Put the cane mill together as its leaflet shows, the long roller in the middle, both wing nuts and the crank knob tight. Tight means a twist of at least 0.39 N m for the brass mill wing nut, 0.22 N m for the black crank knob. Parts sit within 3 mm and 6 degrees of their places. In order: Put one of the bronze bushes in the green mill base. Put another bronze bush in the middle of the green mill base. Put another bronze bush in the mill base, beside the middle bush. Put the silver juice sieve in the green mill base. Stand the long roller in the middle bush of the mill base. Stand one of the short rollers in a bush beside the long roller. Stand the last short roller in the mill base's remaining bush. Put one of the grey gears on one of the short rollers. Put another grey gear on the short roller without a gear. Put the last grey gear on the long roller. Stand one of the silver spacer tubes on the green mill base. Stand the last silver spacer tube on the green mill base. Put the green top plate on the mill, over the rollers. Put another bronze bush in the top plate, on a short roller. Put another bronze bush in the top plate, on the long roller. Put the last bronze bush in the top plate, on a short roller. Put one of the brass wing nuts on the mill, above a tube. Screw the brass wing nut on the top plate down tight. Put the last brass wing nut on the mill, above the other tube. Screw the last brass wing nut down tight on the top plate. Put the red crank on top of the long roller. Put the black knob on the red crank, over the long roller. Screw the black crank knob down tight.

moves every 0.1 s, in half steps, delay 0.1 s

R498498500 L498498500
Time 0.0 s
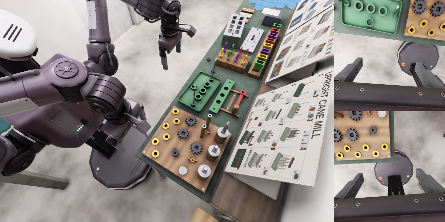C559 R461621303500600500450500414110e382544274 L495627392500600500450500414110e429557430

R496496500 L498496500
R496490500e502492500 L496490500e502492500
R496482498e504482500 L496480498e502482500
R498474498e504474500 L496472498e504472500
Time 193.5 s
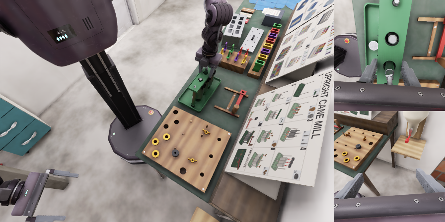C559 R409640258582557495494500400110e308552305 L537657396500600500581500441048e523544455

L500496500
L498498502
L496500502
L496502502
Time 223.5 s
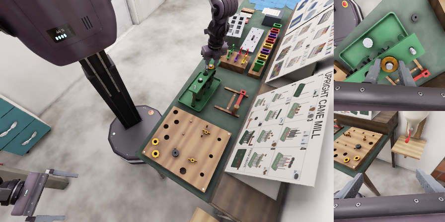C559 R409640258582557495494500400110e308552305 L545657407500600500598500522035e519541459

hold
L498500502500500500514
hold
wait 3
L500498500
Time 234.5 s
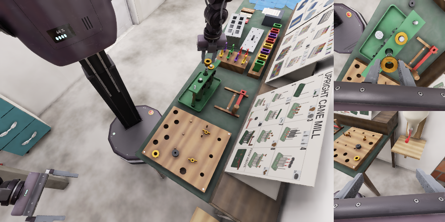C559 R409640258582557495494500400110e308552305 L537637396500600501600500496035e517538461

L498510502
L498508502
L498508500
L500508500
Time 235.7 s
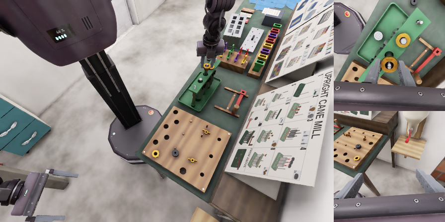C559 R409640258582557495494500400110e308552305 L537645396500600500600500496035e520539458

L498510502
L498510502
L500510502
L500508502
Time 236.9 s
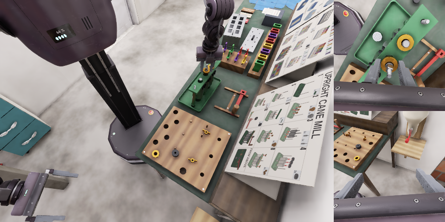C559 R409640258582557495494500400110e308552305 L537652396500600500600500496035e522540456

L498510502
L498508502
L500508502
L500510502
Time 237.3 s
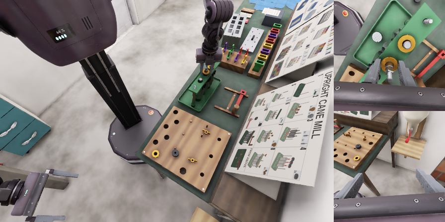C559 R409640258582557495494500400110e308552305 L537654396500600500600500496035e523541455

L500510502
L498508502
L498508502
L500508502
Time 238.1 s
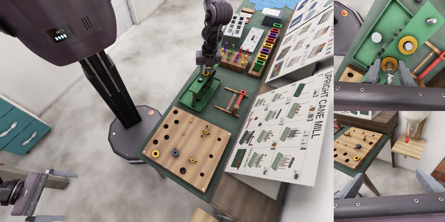C559 R409640258582557495494500400110e308552305 L537656396500600500600500496035e524542454

hold
hold
hold
L498500502500500500514
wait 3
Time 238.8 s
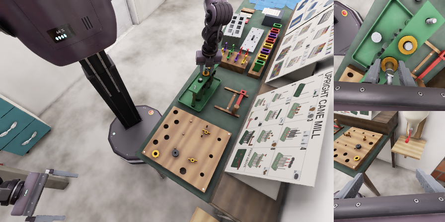C559 R409640258582557495494500400110e308552305 L537657396500600500600500496044e524542454

hold
hold
L500490502
L500476502
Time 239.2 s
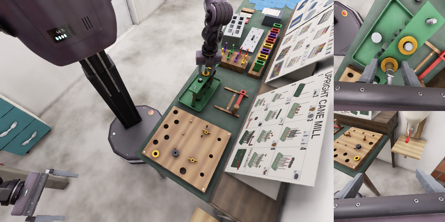C559 R409640258582557495494500400110e308552305 L537656396500600501600500496049e523542454

L498460498
L496446490
L490450468
L482472434
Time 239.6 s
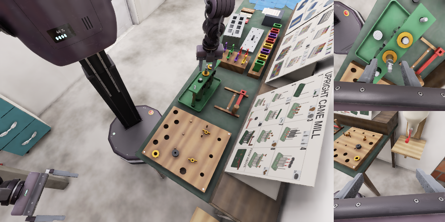C559 R409640258582557495494500400110e308552305 L536646393500600500600500496049e522540456

L476492410
L472500402
L464508408
L450518418
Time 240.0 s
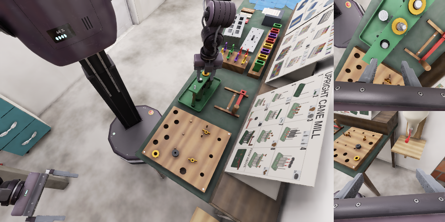C559 R409640258582557495494500400110e308552305 L530646372500600501600500496049e532550441

L438524426
L434528430
L434532432e516540410
L434532432
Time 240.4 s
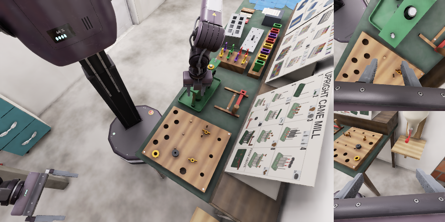C559 R409640258582557495494500400110e308552305 L516652356500600501600500496049e537560422

L436530430
L434532432e494538404
L434532432e490526402
L436530432e482526404
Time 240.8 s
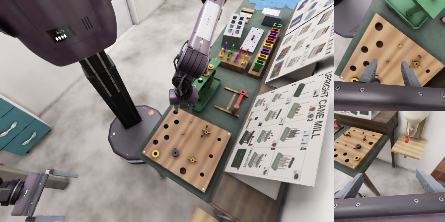C559 R409640258582557495494500400110e308552305 L502660340500600501600500496049e536567401

L434530432e474524404
L434530432e468516402
L436530432e460518408
L434532432e452524416
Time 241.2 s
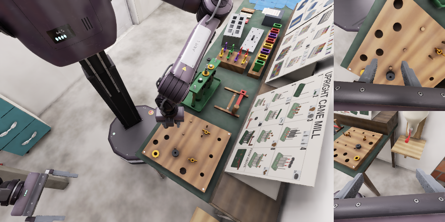C559 R409640258582557495494500400110e308552305 L487667325500600501600500496049e528572380

L434532434
L436530432
L440534438
L450546450
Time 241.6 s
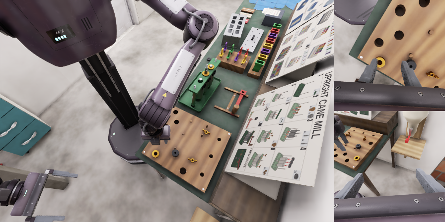C559 R409640258582557495494500400110e308552305 L473674309500600501600500496049e515578363

L466548466
L484540484
L498526498
hold
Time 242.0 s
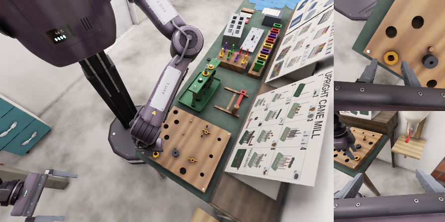C559 R409640258582557495494500400110e308552305 L468683304500600501600500496049e507582358

hold
hold
L500500502
L500504502498500500500
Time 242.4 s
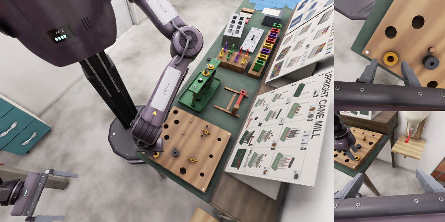C559 R409640258582557495494500400110e308552305 L468683304500600501600500496049e507582359

L502510504
L504518504
L504526504
L502526502
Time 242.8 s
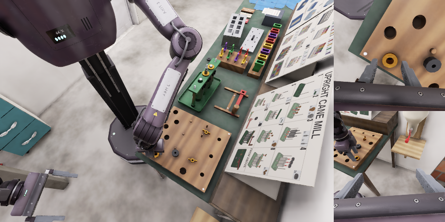C559 R409640258582557495494500400110e308552305 L469687305500600500600500496049e507583359

L502520502
L500514502
hold
hold
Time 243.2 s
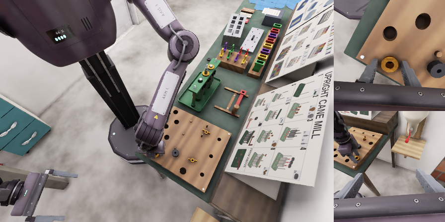C559 R409640258582557495494500400110e308552305 L469691305500600500600500496049e505585359

hold
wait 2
L504498504
hold
hold
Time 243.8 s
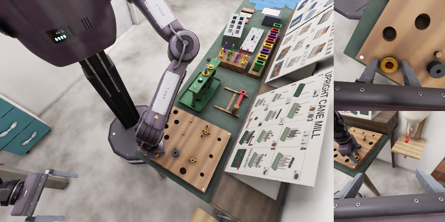C559 R409640258582557495494500400110e308552305 L469691305500600500600500496049e505585359

hold
L500498502498500502475
hold
L500498504500500500500
hold
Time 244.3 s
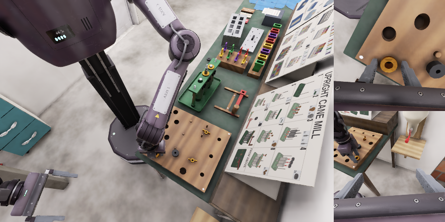C559 R409640258582557495494500400110e308552305 L469691305500600499600500496049e506585360

hold
hold
hold
hold
L502494502
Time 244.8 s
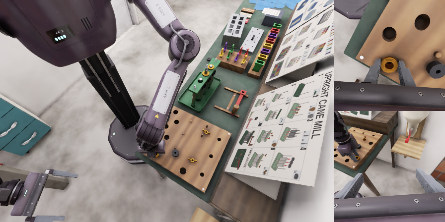C559 R409640258582557495494500400110e308552305 L469691305500600500600500496035e506585359

L502484502
L500472502
L500464504
L504454508
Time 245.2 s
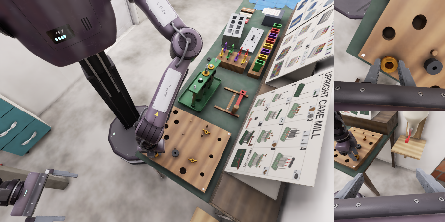C559 R409640258582557495494500400110e308552305 L469686305500600499600500496035e508583360

L512444520
L526440540
L540440560
L550446576
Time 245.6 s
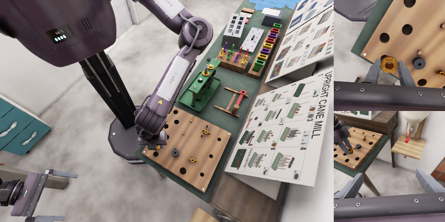C559 R409640258582557495494500400110e308552305 L475673313500600499600500496035e518577367

L554452584
L554458586
L554460584
L554460584
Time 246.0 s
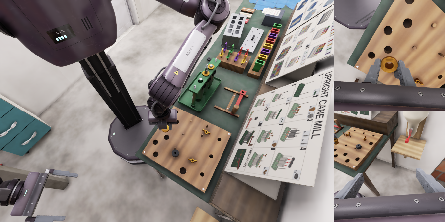C559 R409640258582557495494500400110e308552305 L487663331500600499600500496035e531571385

L554460584
L554460584
L554458586
L556458586
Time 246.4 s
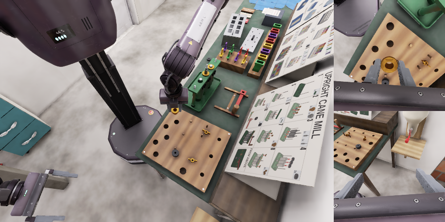C559 R409640258582557495494500400110e308552305 L499654349500600499600500496035e537562408

L556460584
L556462584
L556462584
L558462582
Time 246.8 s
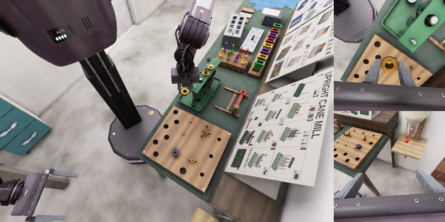C559 R409640258582557495494500400110e308552305 L511646367500600499600500496035e535552434

L562466582
L566480574
L566504560
L554524542
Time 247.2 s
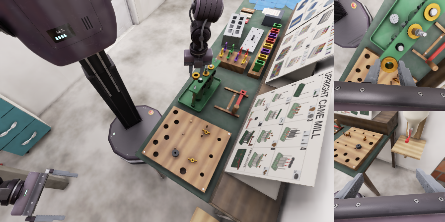C559 R409640258582557495494500400110e308552305 L525642383500600499600500496035e525544451

L528532520
L508528506
hold
L498500502
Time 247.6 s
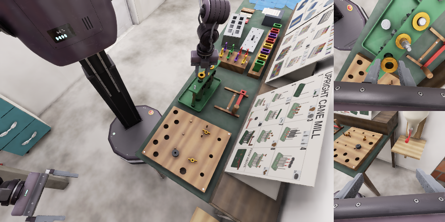C559 R409640258582557495494500400110e308552305 L529648386500600500600500496035e525544452

hold
hold
hold
hold
L498500500
